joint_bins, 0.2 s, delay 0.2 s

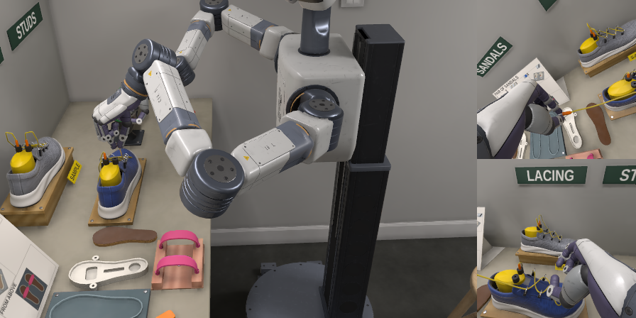R joints 105 48 -114 124 24 -48 131, 567 -66 192, 31 59 -75, 95 -19 24, 7, tips 18 31 106, 18 63 108, 6 43 74, -10 40 66, -21 39 60. L joints 94 49 -66 116 67 -104 66, 528 214 295, 1 4 -100, -99 -17 -1, 0, tips 15 -38 124, 16 -53 126, 7 -44 69, -10 -41 61, -21 -40 55. Torso joints 633. Base. Camera 272 1180 870, -2 -84 -54, -100 3 -1

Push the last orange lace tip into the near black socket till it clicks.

128 128 128 129 128 127 128 19 128 128 128 128 128 128 128 128 128 128 128 128 128 128 128 128 128 128 128 129 127 127 1 128 128 128 128 128 128 128 128 128 128 128 128 128 128 128 128 128 128 128
